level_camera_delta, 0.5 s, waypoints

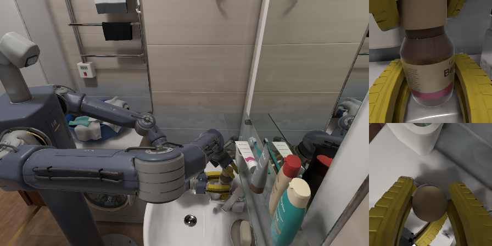R 202 634 639, 47 85 25, 47 1 -88, 47. L 198 717 632, 100 0 -1, -1 0 -100, 60. Camera 1642, -1 52 86, 100 1 0

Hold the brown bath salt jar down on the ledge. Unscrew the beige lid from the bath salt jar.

R499479505500514500491 L500502500499500500484
